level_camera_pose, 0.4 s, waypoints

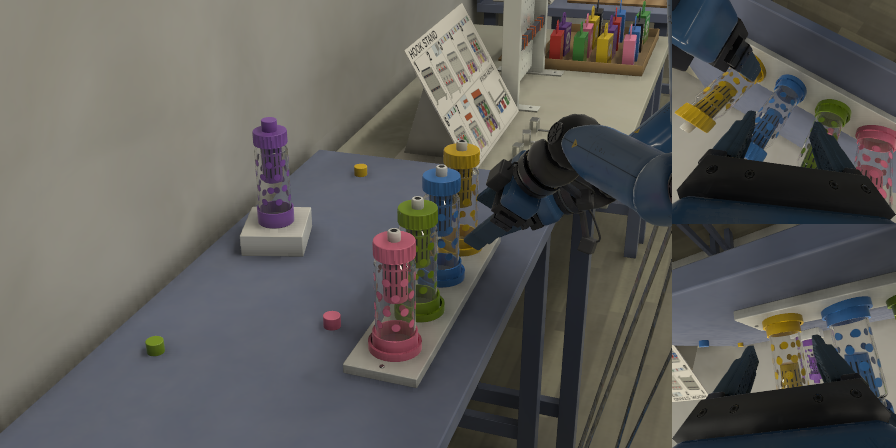R 238 715 1451, -75 51 41, -48 0 -88, 76. L 195 648 1320, -48 73 49, -32 37 -87, 76. Base. Camera 793, -2 44 90, 100 4 0
R560679613425551541452500412076 L549662580452573549468537413076 B500500500

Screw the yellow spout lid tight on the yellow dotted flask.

L551649596475590536502537407076
